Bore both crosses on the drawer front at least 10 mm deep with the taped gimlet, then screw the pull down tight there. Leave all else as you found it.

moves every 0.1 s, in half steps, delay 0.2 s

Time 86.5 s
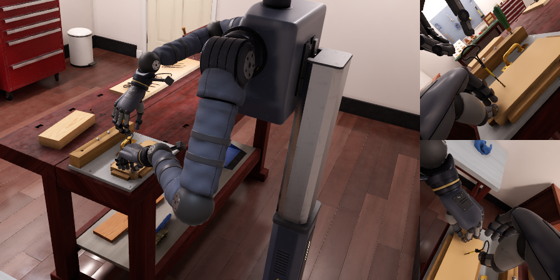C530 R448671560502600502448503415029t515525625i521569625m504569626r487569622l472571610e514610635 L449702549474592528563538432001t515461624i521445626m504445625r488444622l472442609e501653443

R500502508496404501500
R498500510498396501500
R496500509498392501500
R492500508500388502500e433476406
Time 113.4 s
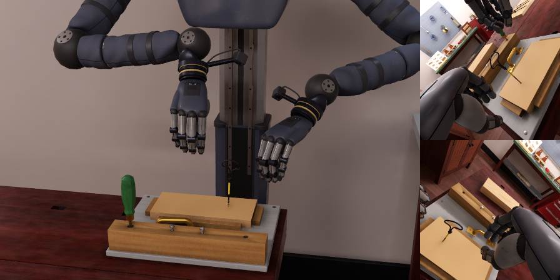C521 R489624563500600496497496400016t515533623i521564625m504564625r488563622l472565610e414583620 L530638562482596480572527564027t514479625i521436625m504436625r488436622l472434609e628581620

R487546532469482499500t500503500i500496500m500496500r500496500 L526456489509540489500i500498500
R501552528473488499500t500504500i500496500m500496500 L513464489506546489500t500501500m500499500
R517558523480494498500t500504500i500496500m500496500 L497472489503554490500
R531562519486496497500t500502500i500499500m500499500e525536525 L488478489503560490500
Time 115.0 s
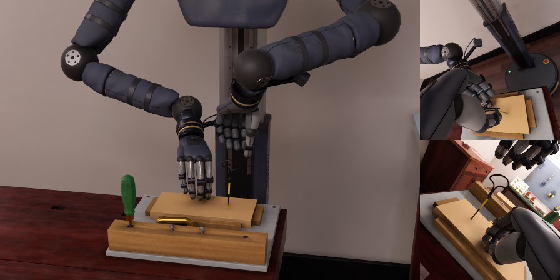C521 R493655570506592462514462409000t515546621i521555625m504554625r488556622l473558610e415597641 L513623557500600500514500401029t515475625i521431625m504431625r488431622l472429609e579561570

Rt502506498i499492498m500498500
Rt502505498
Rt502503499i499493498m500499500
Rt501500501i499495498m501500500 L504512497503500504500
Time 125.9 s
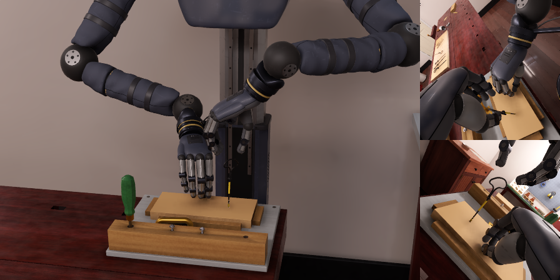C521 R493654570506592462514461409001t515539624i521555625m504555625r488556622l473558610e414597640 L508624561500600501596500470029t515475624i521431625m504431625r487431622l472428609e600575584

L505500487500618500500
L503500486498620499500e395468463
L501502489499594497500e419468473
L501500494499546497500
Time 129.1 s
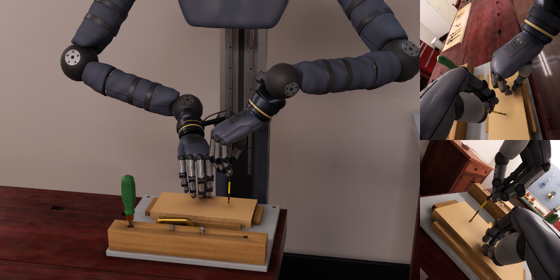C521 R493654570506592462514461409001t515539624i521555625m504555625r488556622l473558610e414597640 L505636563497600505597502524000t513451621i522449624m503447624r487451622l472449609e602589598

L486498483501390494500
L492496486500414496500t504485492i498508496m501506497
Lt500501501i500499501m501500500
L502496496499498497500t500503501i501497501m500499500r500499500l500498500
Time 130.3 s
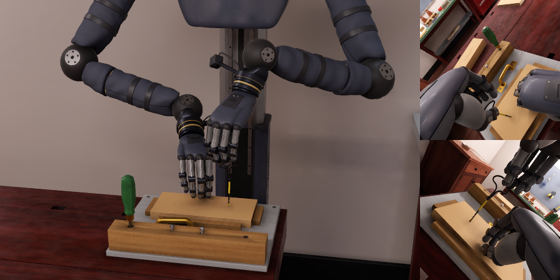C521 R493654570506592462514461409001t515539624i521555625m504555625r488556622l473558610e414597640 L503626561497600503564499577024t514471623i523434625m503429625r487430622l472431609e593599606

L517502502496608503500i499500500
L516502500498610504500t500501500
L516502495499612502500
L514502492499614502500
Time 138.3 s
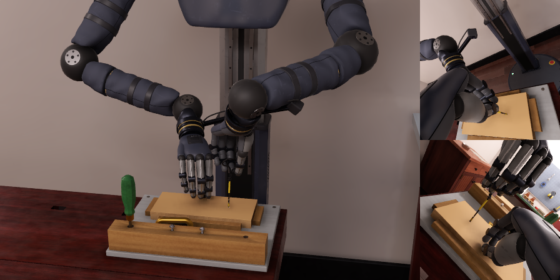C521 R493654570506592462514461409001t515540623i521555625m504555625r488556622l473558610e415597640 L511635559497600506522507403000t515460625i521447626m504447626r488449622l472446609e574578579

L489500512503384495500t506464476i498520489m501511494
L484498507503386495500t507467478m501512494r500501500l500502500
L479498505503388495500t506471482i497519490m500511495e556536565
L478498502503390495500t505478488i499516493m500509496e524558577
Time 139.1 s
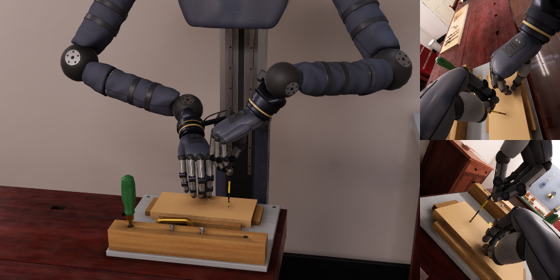C521 R494654570506592462514461409001t515540624i521555625m504555625r488556622l473558610e414597640 L506635563498600505598501522000t514451621i522448625m505448625r488452622l472450609e599594602

L486500483501386494500t508470481i500522489r500501499
L491500488500416496500t503485493i498510496m500506498
Lt499501500i498498500m498500500r500499500
L499496497499500497500t499502500i499497500m499499500r500498500l500498500
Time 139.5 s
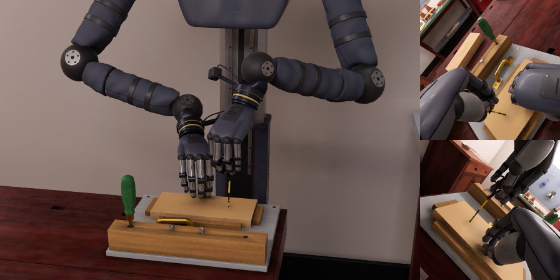C521 R493654570506592462514461409001t515540624i521555625m504555625r488556622l473558610e414597640 L503635561497600504550498587000t513450621i521448625m505447625r487451622l472450609e586607615

L501492498501512498500t500503500i499497500m500497500r500497500l500496500
L502482501500522500500t500504500i499497500m500496499r500497500l500495500
Rt499482503 L504468502500534500500t501510501i499492500m500491499r500487501l499488500
L505458503499542502500t502524502i500485500m500486499r500478499l500481500
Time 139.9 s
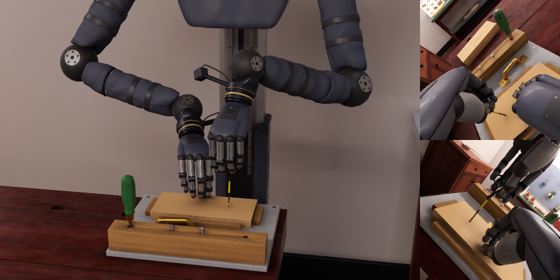C521 R493654570506592462514461409001t515539624i521555625m504555625r488556622l473558610e414597640 L502634560497600504539497592000t512453621i520444625m504445626r487448623l472449609e582608617

L507454504499544502500t502521503i501484500m501485500r501484499
L507466504499562502500t502510502i501494500m501495500r501495499l501493500
L511486506499588502500t501502501i501501500r500501499l501498500
L515500506499606502500
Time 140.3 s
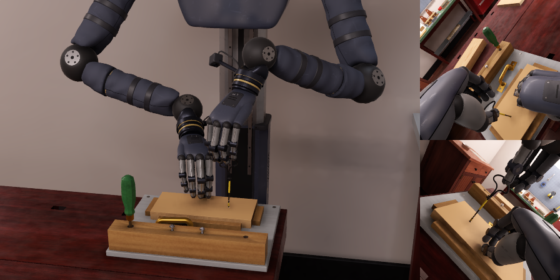C521 R493654570506592462514461409001t515539624i521555625m504555625r488556622l473558610e414597640 L503626561498600503564499577028t514473624i520430625m504430625r487429622l472431609e589603611

L517502502498610504500
L517502498498610504500e501456448
L516502495498612504500e473466446
L515502494499612502500
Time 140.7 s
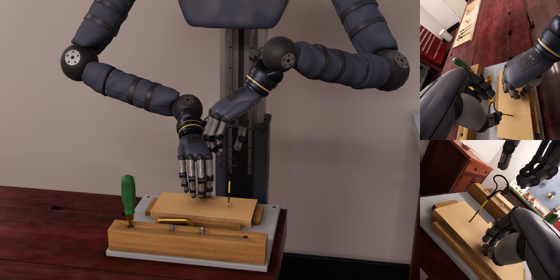C521 R494654570506592462514461409001t515539624i521555625m504555625r488556622l473558610e414597640 L506624563499600502599500515029t515475625i521431625m504431625r487430621l473429609e598592599

L512502491499612502500
L511502488498612499500
Rt499483503 L509502484498612499500
L505500482498612499500e418442441
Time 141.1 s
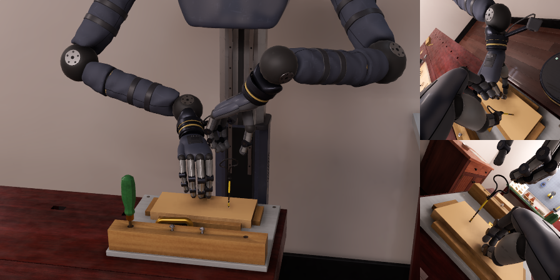C521 R493654570506592462514461409001t515539624i521555625m504555625r488556622l473558610e414597640 L509624562499600501578501437029t515475625i521431625m504431625r487430621l473429609e590585587

Rt499484503 L502500483499612497500e425416438
L503500486499584497500e445426454
L503500490501538498500e474464481
L502502496
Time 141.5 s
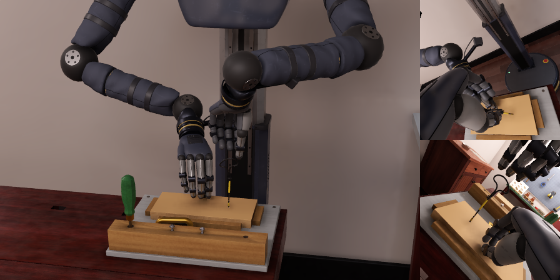C521 R493654570506592462514461409001t515539624i521555625m504555625r488556622l473558610e415597640 L511624559499600500506500400029t515475625i521431625m504431625r487430621l473429609e574572575

Rt498485503
hold
L498502499
L496506498500502500500
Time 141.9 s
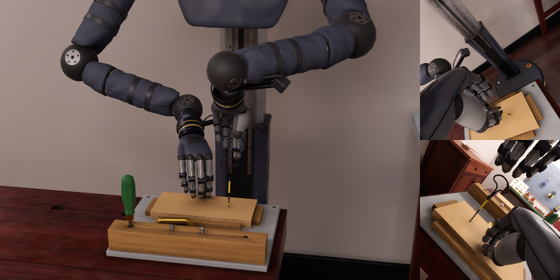C521 R494654570506592462514461409001t515539624i521555625m504555625r488556622l473558610e415597640 L511624558500600500489500401029t515475625i521431625m504431625r487430621l473429609e570568572

Rt499486504 L494518494505514503500e481494497
L492532493509520505500t500494500i500505500m500504500r500504500l500505500e468486492
L492538493507514504500m500510500r500510500e472492496
Rt500485503 L496536495t500494500i500505500m500504500r500504500l500505500e483496498
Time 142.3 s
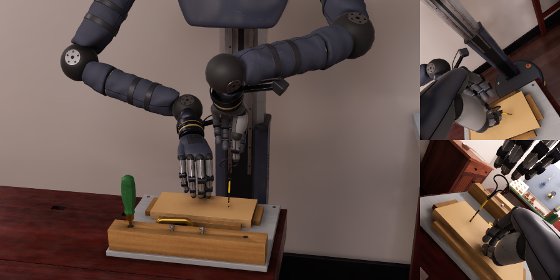C521 R494654570506592462514461409000t515540624i521555625m504555625r488556622l473558610e415597640 L511625557499600502485502401029t515475625i521431625m504431625r487430621l473429609e568567572

L498526499t500494500i500505500m500505500r500505500l500505500e493498501
L501516498t500495500i500505500m500505500r500505500l500505500
Rt499484502 L501508498500498500500t500495500i500505500m500505500r500504500l500505500
L501504498500496500500t500494500i500506500m500505500r500505500l500506500
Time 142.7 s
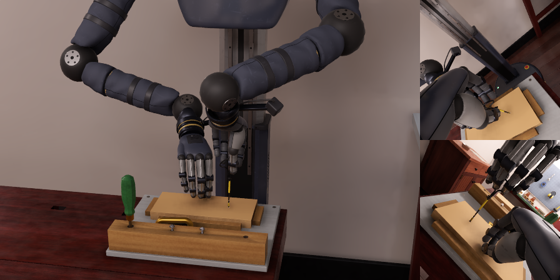C521 R493654570506592462514462409000t515541624i521555625m504555625r488556622l473558610e414597640 L509632557498600505478504402016t515468625i521437625m504437625r487437621l473435609e564566572

Rt499483503 L498500499500494500500t500494500i500505500m500505500r500505500l500505500
Lt500494500i500506500m500505500l500506500
L500502500500496500500i500506500m500505500r500505500l500505500
L500504500501484498500t501493498i500503499m500501499r500506500l500505500
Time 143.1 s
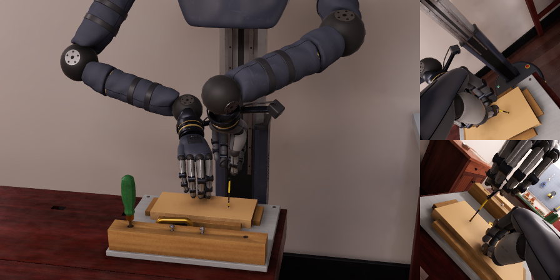C521 R493654570506592462514462409000t515540623i521555625m504555625r488556622l473558610e414597640 L510633557498600505481504402002t515461625i521444626m504444625r487443621l472442609e564566572

L500506504499446497500t503477489i500511494m500505496
L500506509500408496500t505463478i499518489m500509494r501506498
L499504511502390496500t506461474i498521487m501511494r502507497e602522522
Rt498483503 L494500511502386496500t506464476l500501500e605516528
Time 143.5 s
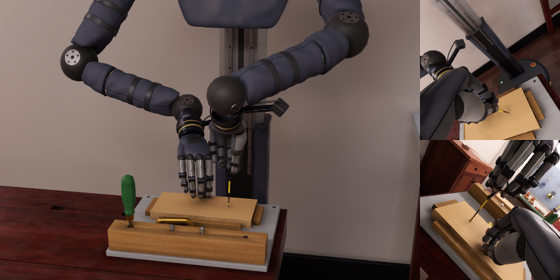C521 R493654570506592462514461409000t515540624i521555625m504555625r488556622l473558610e415597640 L509634558498600504499504400000t515457624i521448626m504446625r487448622l472448610e569568573

L491498509502386496500t506474485i498517492m501508497r501502499e602512534
L487498507502388496500t504482491i498513494m499506497r500499500
Rt500483503 L485498506502396496500t503487494i497510496m499505498r499498501
L486498504502404496500t503483491i496511495m500506497
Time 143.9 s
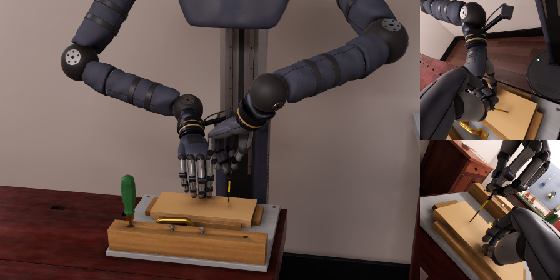C521 R494654570506592462514462409001t514539624i521555625m504555625r488556622l473558610e414597640 L509634560499600503574503432000t514449621i523448625m505447624r489455619l472449610e591572579

L487498502501408498500t505479488i497515493m501507497e539530542
L484498500501410498500t506475485i498518491m501508496r500502499e517572564
L485500498499408497500t507472482i499520490m501510495r501503499e493596579
L488500493500402496500t509468479i501523488m501511494e474588572
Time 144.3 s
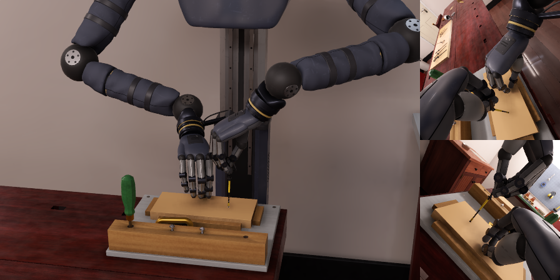C521 R494654570506592462514461409001t515539624i521555625m504555625r488556622l473558610e414597640 L507634562499600503600501499000t513449621i520447625m504447625r488453620l472449609e604575586

L489502491500396496500r501503499
L490502490500392496500
L492502489500392496500t507470480i497520490
L495502493500430496500t505482488i498511494m500505496r500496500l499495501
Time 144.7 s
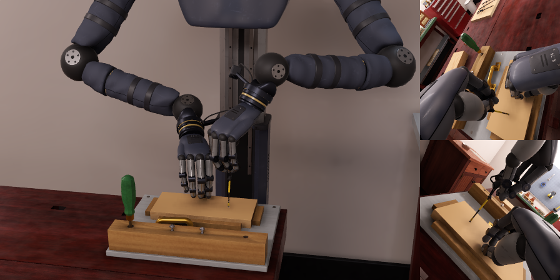C521 R493654570506592462514461409001t515539624i521555625m504555625r488556622l473558610e415597640 L504634561499600503576499564000t513448621i522449624m505446625r488454621l472449609e599593601

L498502499499478497500t503509501i499493500m499491500r498482503l498487501
L502498501501504498500t502530504i500479501m499481501r499476501l500478500
L504490502501514498500t503533505i500479502m500484502r500477501l501479499
L502480501500526500500i500483501m500487501r501488499
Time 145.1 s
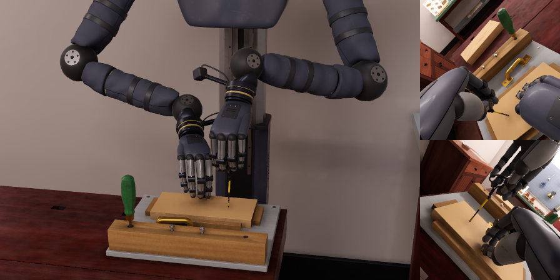C521 R493654570506592462514461409001t516539624i521555625m504555625r488556622l473558610e415597640 L503634560498600502536499593000t512448620i521447624m504445623r488448621l471444610e588601607

L502470501500540500500r501494499l501494499
L502460501500546500500
Rt499482503 L504456502500548500500t500495500i500504500m500504500r500504500l500503500
L507470504502570501500m500505500l500505500
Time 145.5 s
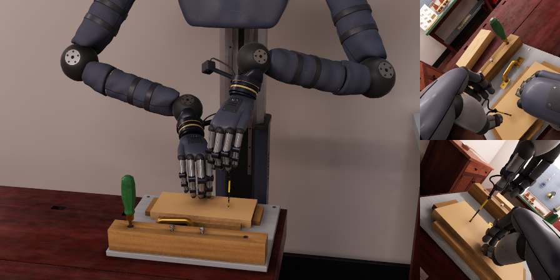C521 R493654570506592462514461409001t515539624i521555625m504555625r488556622l473558610e415597640 L503629560499600502553499585039t515480625i521426625m504426625r488426622l472423609e592598604

L510490503502594501500i500505500m500505500l500505500
Rt499483504 L511500501499602502500t500493498m500502499r500502500
L512500500498600504500t500499500m500501500e516442454
L511502497501600503500
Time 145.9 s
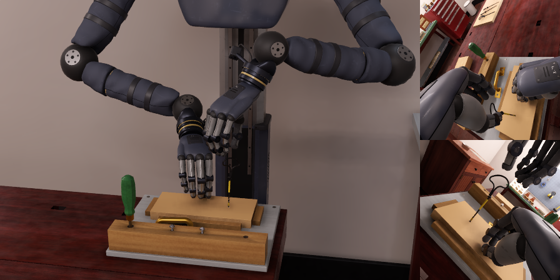C521 R493654570506592462514461409001t515539623i521555625m504555625r488556622l473558610e415597640 L505623561500600502588499547031t515476625i521430625m504430626r488430622l472427609e601588596

L512502495502604501500
L510502494500608500500t500501500
L508502490499612502500
L506502489500618500500
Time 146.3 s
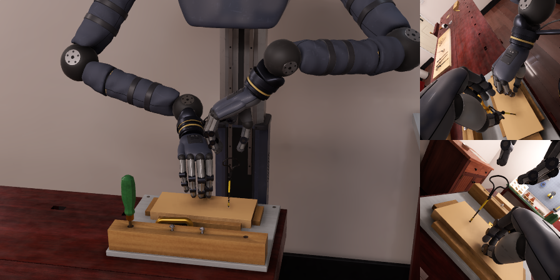C521 R494654570506592462514461409000t515540624i521555625m504555625r488556622l473558610e414597640 L508623561500600501596500473029t515475625i521431625m504431625r488431622l472428609e600578587

L506502489500620500500e403462449
L504500489499608497500
L503500490499566497500
hold
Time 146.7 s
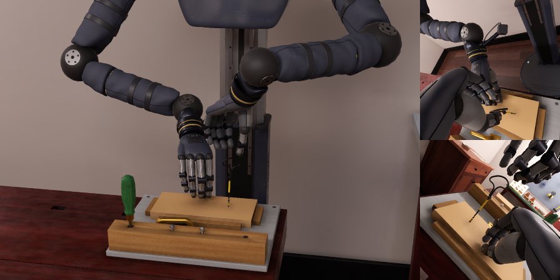C521 R494654570506592462514461409001t515540624i521555625m504555625r488556622l473558610e414597640 L509623560499600500543500410029t515475625i521431625m504431625r488431622l472428609e583572576

L503502499501504498500
Rt498482502
hold
L499508497500496500500
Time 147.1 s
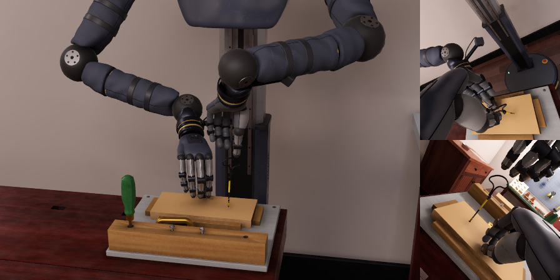C521 R493654570506592462514461409000t515540624i521555625m504555625r488556622l473558610e414597640 L510623559500600500515500401029t515475625i521431625m504431625r488431622l472428609e575570574

L506526497507480504500
L513542498511468504500t500494500i500505500m500505500r500505500l500505500
L510546499509478505500
L503540499i500505500m500506500r500505500l500505500
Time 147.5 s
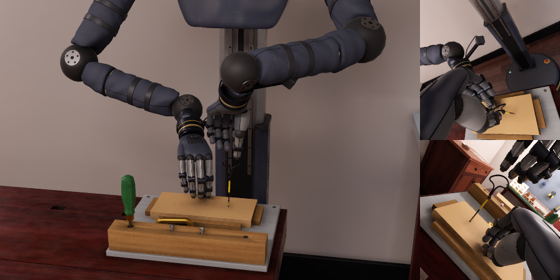C521 R493654570506592462514461409001t516539623i521555625m504555625r488556622l473558610e415597640 L510625559499600502521502402029t515475625i521431625m504431625r488431622l472428609e577571575

Rt499483504 L498528499500500500500t500495500i500505500m500506500r500505500l500505500
L497516501t500495500i500505500m500506500r500505500l500505500
Rt500484504 L497506501500498500500i500505500m500506500r500505500l500505500
L500502500500496500500t500495500i500506500m500506500r500505500l501505500
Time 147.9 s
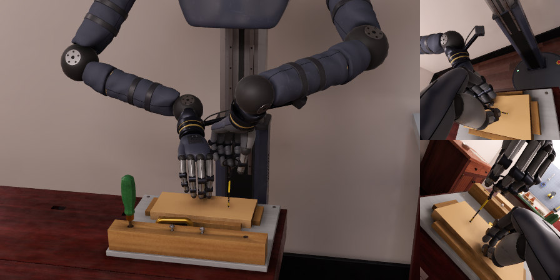C521 R494654570506592462514461409001t515539623i521555625m504555625r488556622l473558610e414597640 L511633559496600506530506405017t515469625i521437626m504438626r488437622l472435609e578575577

L501500498500494500500t500495500i500506500m500506500r500505500l501505500
Rt499483503 Lt500495500i500506500m500506500r500505500l500505500
L499502497500496500500t500495500i500506500m500502500r500505500l500505500
L498506499501484498500t500498499i500502499m500502498r500508500l500508500
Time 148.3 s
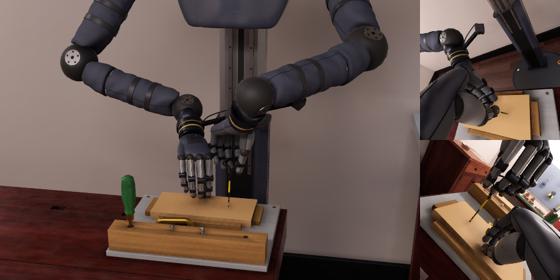C521 R493654570506592462514461409001t515540624i521555625m504555625r488556622l473558610e414597640 L511634559496600505532506406003t515463625i521444626m504445626r488443622l473441609e578576578

L494506506502446496500t502482492i499509495m501506496
L491506511503408495500t504468482i498517490m501511494e581520535
L491504511501392494500t506460475i498520487m501513493e593516542
L488500509501388494500t506465478i498519489m501512494
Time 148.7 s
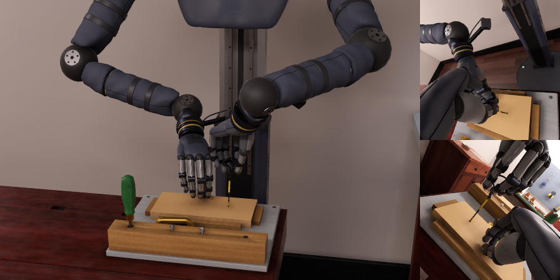C521 R493654570506592462514461409001t516540624i521555625m504555625r488556622l473558610e414597640 L510634560497600505549506413000t516459624i521449626m504447625r488451622l472449610e583578580

Rt499482503 L484496505502392496500t507469480
L478496502502396496500t507474483i498517491m500512494e541540559
L478498499502398496500t506477487i498515493m499511495e507576579
L481498497502398496500t507473483i498518491m499512494e485580581
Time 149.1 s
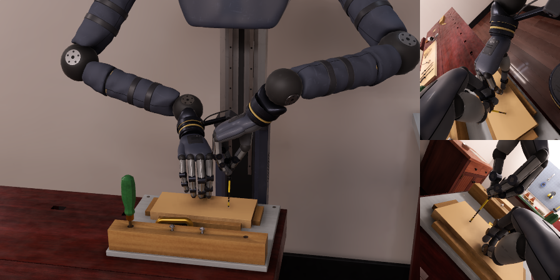C521 R494654570506592462514461409001t515540624i521555625m504555625r488556622l473558610e414597640 L508635563498600504597503476000t513451620i521450624m506447625r488453622l473451609e600581589

L486500492501394494500t508471481i497518490m501512494e469568569
L483500489501390494500e444564560
L486500483501386494500t508474484i498517491r500501499e422564555
L491500484501388494500t507476485i498515492
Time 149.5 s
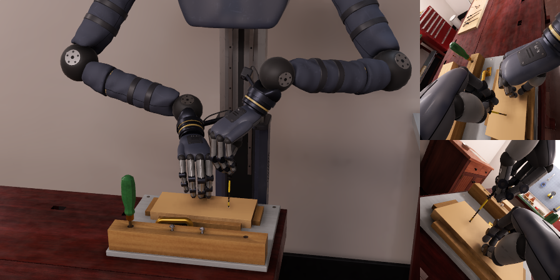C521 R493654570506592462514461409001t515539624i521555625m504555625r488556622l473558610e414597640 L504635562498600505587500549000t512450620i521450624m502448625r488452622l473451609e598596605

L496500491500422496500t503489495i499507497m502505498r500501500
L499500497499470497500t500501500i500499500m500499500r500499501
L502496501499502497500t500503500i500498500m500498500r500498500l500498500
L502492501501512498500t500504500i500498499m499497499r500497500l500496500
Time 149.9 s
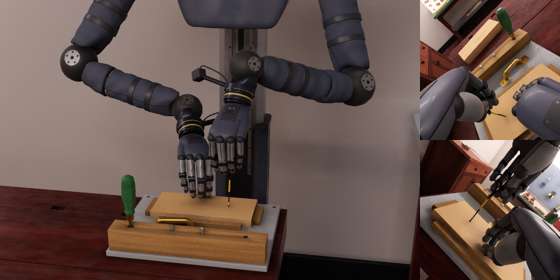C521 R493654570506592462514461409001t516539624i521555625m504555625r488556622l473558610e414597640 L502634560497600504531498595000t512448620i521452623m501448625r487452622l473451609e582607615

L504480502500524500500t500504501i500497500m500498499r500496500l499495500
L503468504500538500500t502513503i501490501m500491498r499484501l500486500
L503456504500546500500t503525504i501483502m501485498r500480499l501483500
L504454505499548502500t503519504i499488502m502487500r500484500l500490500
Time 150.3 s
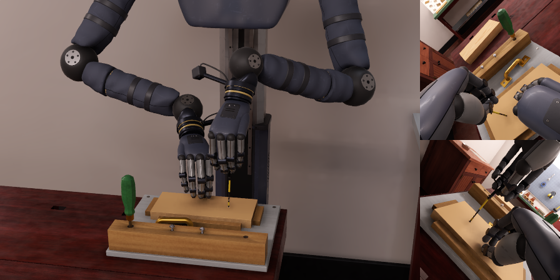C521 R493654570506592462514461409001t515539624i521555625m504555625r488556622l473558610e414597640 L502632560497600503538498592000t511451619i522449623m500441626r487448623l472447609e584606613

Rt499483503 L509466505499568502500i498493501m503496500r501495499l500493500
Rt499484503 L512488507499596502500t501504501i499497500m503502500r501500499l500496500
L516500504498610504500
L517502502498614504500t501502500m501502500
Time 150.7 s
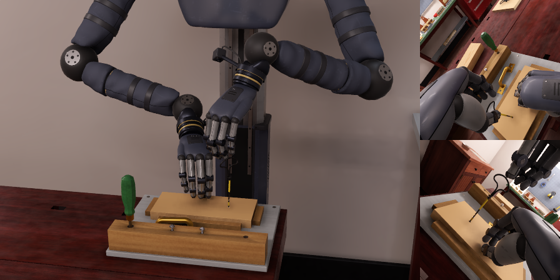C521 R493654570506592462514461409001t515539624i521555625m504555625r488556622l473558610e414597640 L503624561499600503572499570027t514473624i521433626m502428625r487430622l472433609e593599606

L517500498498614504500i500499500
Rt499484503 L516500495499612502500e472466448
Rt499485503 L514502492499614502500
L513502489499618502500
